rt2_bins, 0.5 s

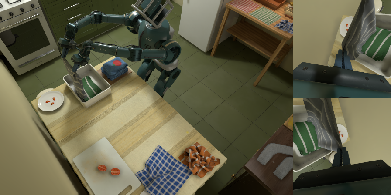R 679 -193 1096, 62 18 -77, 78 -1 62, 4. L 667 -29 1096, 64 -8 -76, -76 -20 -62, 3. Base. Camera 822 1064 2180, -33 -48 -82, -83 56 1

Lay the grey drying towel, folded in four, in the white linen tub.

0 85 123 103 126 156 131 246 84 124 103 125 155 123 247 128 128 128
